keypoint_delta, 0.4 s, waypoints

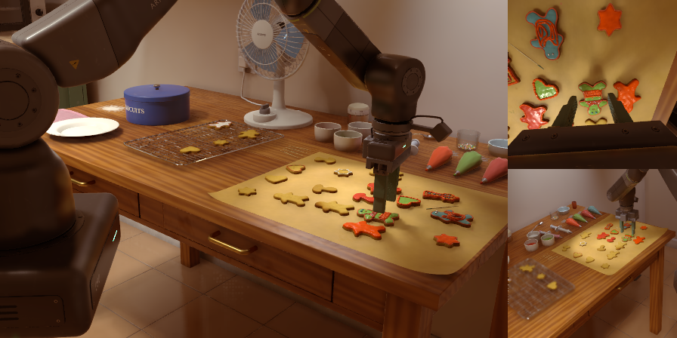R 242 390 933, 0 100 0, -51 0 -86, 53. Camera 428, 0 33 94, 100 -1 0

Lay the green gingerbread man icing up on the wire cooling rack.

R498525502
